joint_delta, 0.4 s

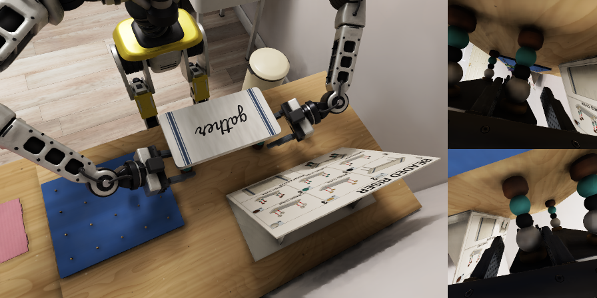R joints 90 48 -126 91 5 42 63, 449 -97 77, 1 93 -38, -100 3 4, 58. L joints 88 51 -123 82 0 56 64, 457 145 77, -5 -93 -37, 100 -4 -4, 58. Torso joints 429. Base. Camera 682 -173 740, -32 26 -91, 42 90 11

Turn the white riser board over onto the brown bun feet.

R488576519467438590514500 L502542491434483598484500 T503 B500500500
